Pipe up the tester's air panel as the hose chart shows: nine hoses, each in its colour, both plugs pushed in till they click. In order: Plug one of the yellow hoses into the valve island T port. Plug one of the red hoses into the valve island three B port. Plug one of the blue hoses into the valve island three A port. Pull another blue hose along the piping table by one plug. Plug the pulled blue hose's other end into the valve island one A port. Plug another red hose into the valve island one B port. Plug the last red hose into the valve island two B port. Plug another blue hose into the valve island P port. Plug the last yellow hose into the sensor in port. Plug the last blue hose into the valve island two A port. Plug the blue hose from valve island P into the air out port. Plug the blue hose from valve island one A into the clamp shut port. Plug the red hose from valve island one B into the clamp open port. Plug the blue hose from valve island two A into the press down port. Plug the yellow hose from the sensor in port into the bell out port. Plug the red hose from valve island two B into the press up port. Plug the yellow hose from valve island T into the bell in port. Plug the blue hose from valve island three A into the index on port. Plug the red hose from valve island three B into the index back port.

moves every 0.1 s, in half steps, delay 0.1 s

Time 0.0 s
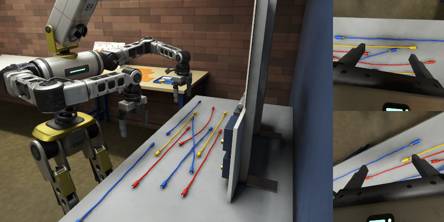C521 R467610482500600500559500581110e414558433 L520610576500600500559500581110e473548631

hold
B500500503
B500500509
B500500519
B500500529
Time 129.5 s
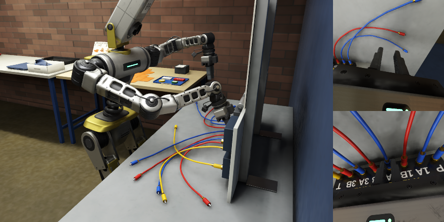C521 R572627508543588480541500591014e483587489 L561591606512599492555500584028e511552666

hold
hold
R497498500
R486476507
R470454514
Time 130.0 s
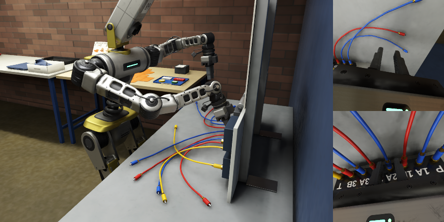C521 R571626508543588480541500591029e483587489 L561591606512599492555500584028e511552666

R446442522502502501500
R424444527502502504500
R408454508502504507500
R401464480503504508500
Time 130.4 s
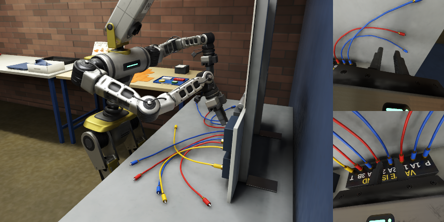C521 R561615512542589481542500591029e481589485 L561591606512599492555500584028e511552666

R403474453505504510500e461510426
R409482437503504508500e455488405
R413484430503504508500e449470397
R413486430503502508500e442460399
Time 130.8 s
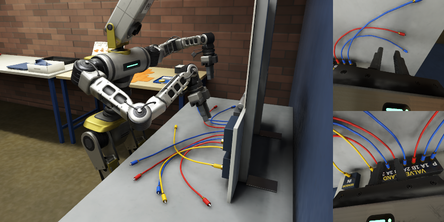C521 R538609503537591482545500589029e470589465 L561591606512599492555500584028e511552666

R413486430503502508500e432448399
R411484428503504508500e424440405
R411484428505504510500e414438415
R413484430506504508500e404432425
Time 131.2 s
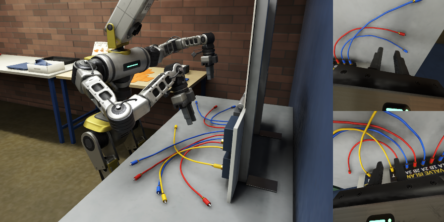C521 R520606488532593483546500589029e454577445 L561591606512599492555500584028e511552666

R413484430505504507500e396440437
R411484428503504508500e393462452
R413486430505504510500e390478465
R414484428505504507500
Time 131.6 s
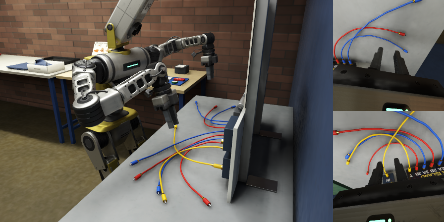C521 R501602473527595486549500587029e431568434 L561591606512599492555500584028e511552666

R414484428505502507500
R413484430503502508500
R413484430503504508500
R413484430503504508500
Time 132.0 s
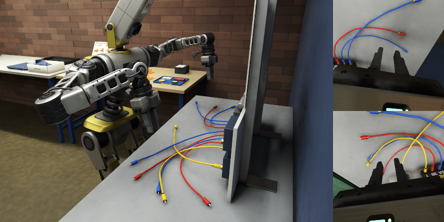C521 R482599458522597488550499586029e405564433 L561591606512599492555500584028e511552666

R413484430503504508500
R414484431503504505500
R416484430503502505500
R414484431503502508500
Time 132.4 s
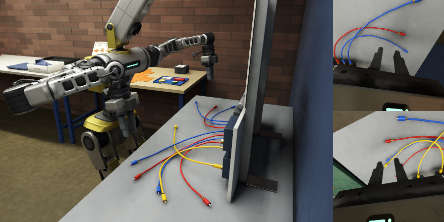C521 R466596445518598490553499585029e387559438 L561591606512599492555500584028e511552666

R423486439502504507500
R435488447503504505500
R446490456502502504500
R453492462502502504500
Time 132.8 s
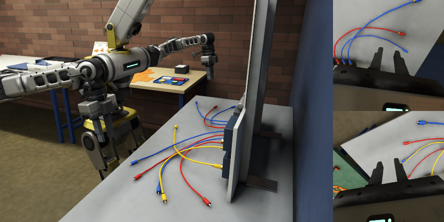C521 R448592430513599493555499584029e371553448 L561591606512599492555500584028e511552666

R471496478
hold
hold
hold
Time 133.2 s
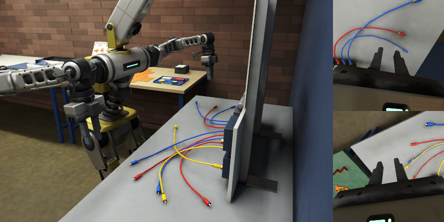C521 R443592426512599493555499584029e369552449 L561591606512599492555500584028e511552666

B500500501
B500500508
B500500523
L500500503 B500500540
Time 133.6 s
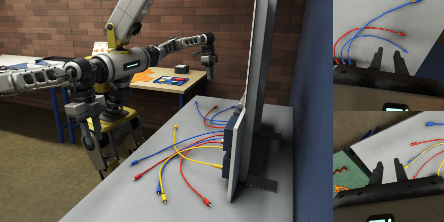C521 R444592426512599493554499584029e370552449 L561591607512599492554500584028e510552666

R503500500 B500500553
B500500563
L499500502 B500500569
R502500501 B500500571
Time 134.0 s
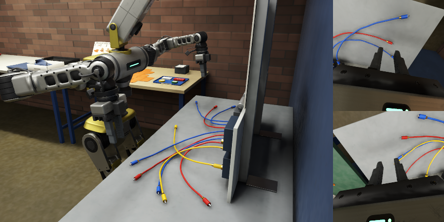C521 R468592430513599495539499592029e393552437 L551591628513599495539500592028e487552679

R502500501500498500500 B500500567
R500500500 B500500560
B500500549
L501500498 B500500535
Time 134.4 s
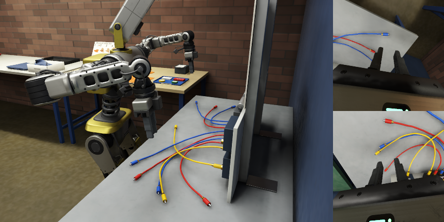C521 R490592437513599498522499598029e412552432 L537591647514599497522500597028e469552685

R498500499 B500500518
R498500499500502500500 L501500498
R497500497 L501500498
L501500498
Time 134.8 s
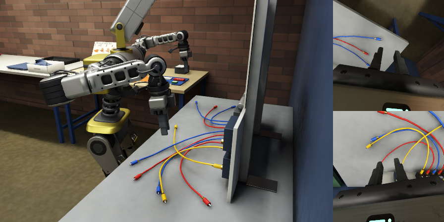C521 R498592441513599498516499599029e420552431 L531591653514599498516500599028e461552687

hold
hold
L503502497501490498500
L505502497504480495500
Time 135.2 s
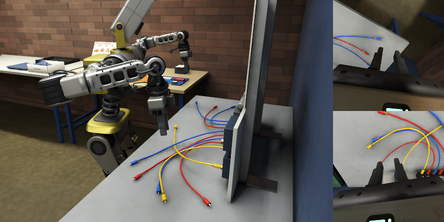C521 R497592441513599498516499599029e420552431 L531591653514599498516500599028e461552687

L510504495505472494500
L510504495505466494500
L508506494505464494500
L508506494507462492500
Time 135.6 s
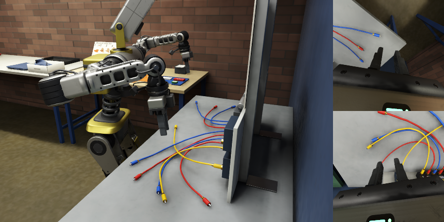C521 R497592441513599498516499599029e420552431 L533592652518598505493496600028e464553687

L509506492507462492500
L510504495505464491500
L510504495505464491500
L508504494507464492500
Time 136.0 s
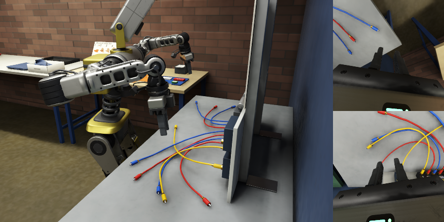C521 R497592441513599498516499599029e420552431 L535593651521597515466493594028e468554686

L509506492507462492500
L508506494507462492500
L507506495507464492500
L507506495505464494500
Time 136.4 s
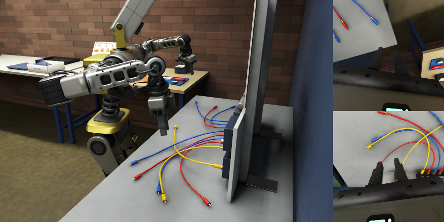C521 R497592441513599498516499599029e420552431 L537594649521594526441492580028e476557685

L508506494505462494500
L508508494507462492500
L507510492507464492500
L507510492507464492500
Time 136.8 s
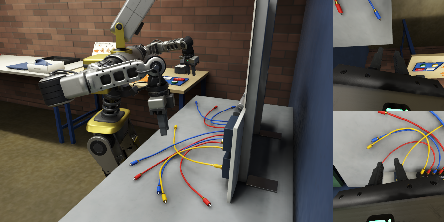C521 R497592441513599498516499599029e420552431 L538596648518592535421492561028e484560682

L508512491507462492500e539506486
L508516491505462491500e533494486
L511520491505464491500e532492485
L509528489507464492500e536492483
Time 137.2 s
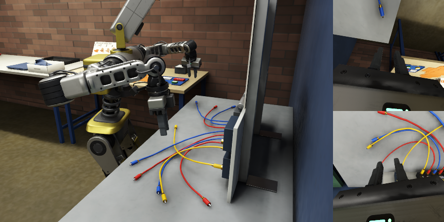C521 R497592441513599498516499599029e420552431 L540599646512589543407495536028e491561679

L509538487507464492500
L512548486505466494500
L513566485504474495500
L513582485501484496500
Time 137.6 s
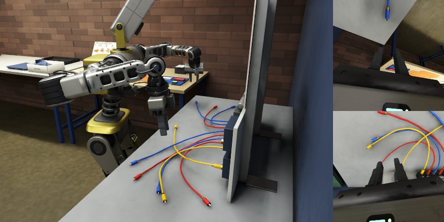C521 R497592441513599498516499599029e420552431 L542608643504587549401499511028e499563675

L512588484500492497500
L510586485
L510572488e515518486
L507552492
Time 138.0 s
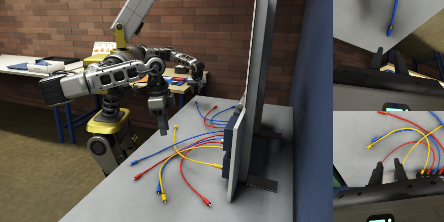C521 R497592441513599498516499599029e420552431 L545624641503587550400500505028e502568672

L504526495
hold
hold
hold
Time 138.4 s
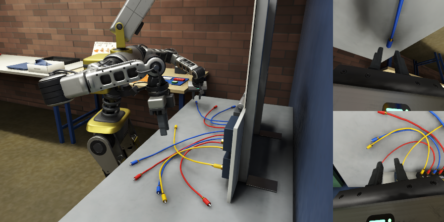C521 R497592441513599498516499599029e420552431 L546631640503587550400500506028e503570670

L501512498
L501524498500502500500
L500530500
L500526500
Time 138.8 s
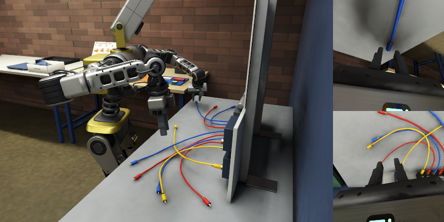C521 R497592441513599498516499599029e420552431 L546635639503587550400500507028e504571670

L500522500
L501516498
L500508500
L500504500
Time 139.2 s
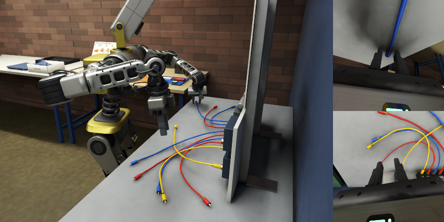C521 R497592441513599498516499599029e420552431 L546639639503587550400500507028e504573669

hold
hold
L500500500500500500472
hold
hold
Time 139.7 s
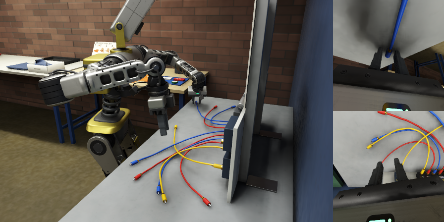C521 R497592441513599498516499599029e420552431 L546639639503587550400500507013e504573669

hold
L500496500
L502472491500502500500
L507446482500508500500
L511434472500520500500
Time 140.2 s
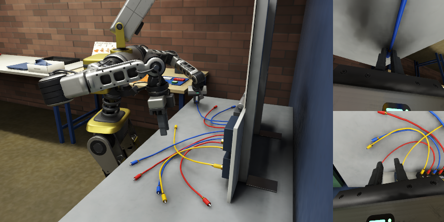C521 R497592441513599498516499599029e420552431 L546635638504587550400500508012e504571669

L513434466500532500500
L514438465500538500500
L514444465500538500500
L514446465502538501500e511476496
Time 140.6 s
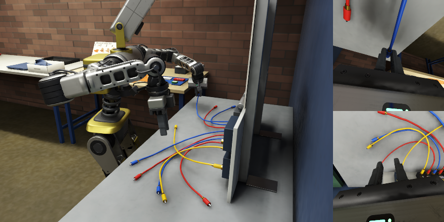C521 R497592441513599498516499599029e420552431 L549621631516587547405500531012e506568668

L514446465500538500500
L516448463500538500500
L516450463500538500500
L514452462500540500500
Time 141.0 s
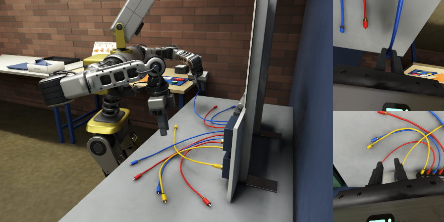C521 R497592441513599498516499599029e420552431 L552611624527587542416500554012e508564667

L516454461500540500500
L518458458500538500500
L520460456500538500500
L521464455500538500500
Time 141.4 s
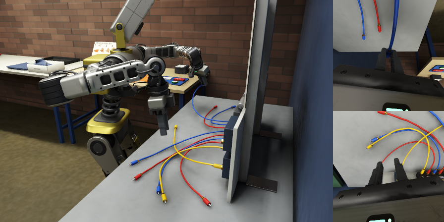C521 R497592441513599498516499599029e420552431 L555601616538587533435500576012e510561666

L522468453498538499500
L523472452500538500500e515486486
L525476450500538500500e514484481
L525480447500538500500e516486482
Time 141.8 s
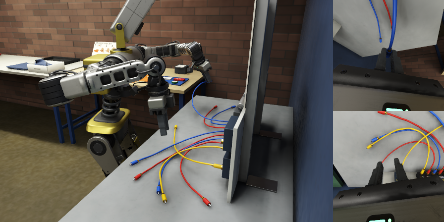C521 R497591441513599498516499599029e420552431 L560594606546587521459500591012e513558662

L526482446500540500500
L527484444498538499500
L528490443498538499500
L530492441500538500500
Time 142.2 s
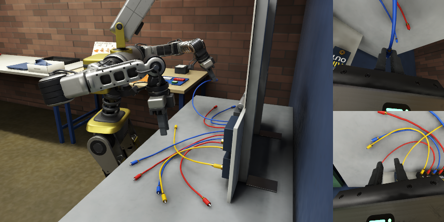C521 R497592441513599498516499599029e420552431 L565590594550587507486500599012e517556658

L531494440500538500500
L531494440500540500500
L531496440498540499500
L534500439498538499500
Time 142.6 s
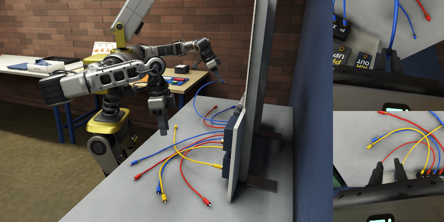C521 R497592441513599498516499599029e420552431 L573589580549587491519500598012e522556650

L540508439500534500500
L544524446500526500500
L547536458500516500500
L541540474498508499500e513514469
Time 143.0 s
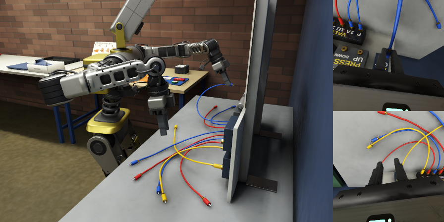C521 R497592440513599498516499599029e420552431 L581592567546587480540500592012e527559642

L533534483e507508482
L518520492
hold
hold
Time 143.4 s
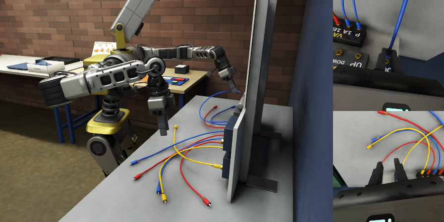C521 R497592441513599498516499599029e420553431 L587598564546586479542500591012e528560639

hold
L500500503
L502500501502500501500
L511502499
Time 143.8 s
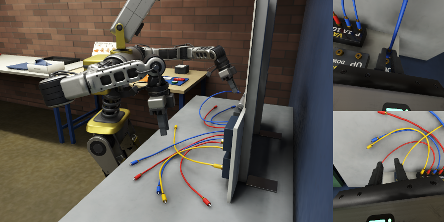C521 R497592441513599498516499599029e420553431 L587598564546586479542500591012e528560639

L520502496500500503500
L524502494500500503500
L522500493
L518498494
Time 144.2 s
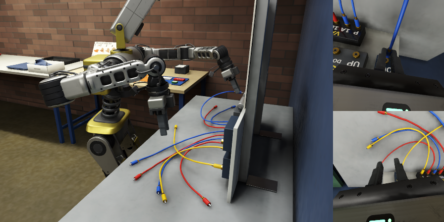C521 R497592441513599498516499599029e420553431 L590598564544587479542500591012e529560636

L515498495
L517500493500500500500
L517500493
L518500492
